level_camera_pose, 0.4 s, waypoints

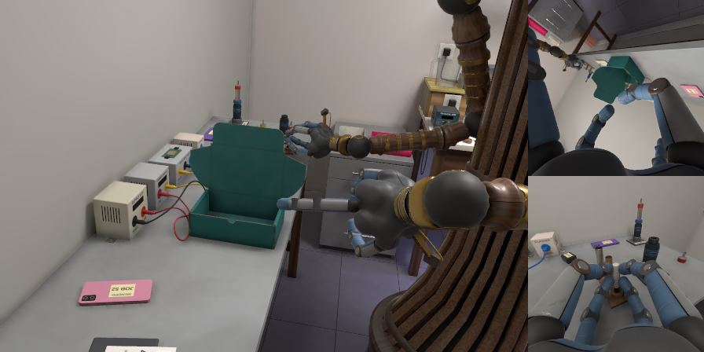R 137 596 1682, -80 11 59, 48 72 51, 19, tips 0 -20 178, 19 0 179, 0 19 178, -18 0 179. L 190 427 779, -29 53 79, -4 82 -57, 17, tips 0 19 163, 146 0 157, 0 -18 163, -146 0 158. Base. Camera 1465, 2 42 91, 100 -5 0
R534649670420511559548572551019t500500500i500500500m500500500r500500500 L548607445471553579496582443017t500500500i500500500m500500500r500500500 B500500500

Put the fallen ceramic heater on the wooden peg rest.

R534650670420511559548572551004t502508495i485495492m497489494r512502494 L548607445471553579496582443018m500499500r501500501
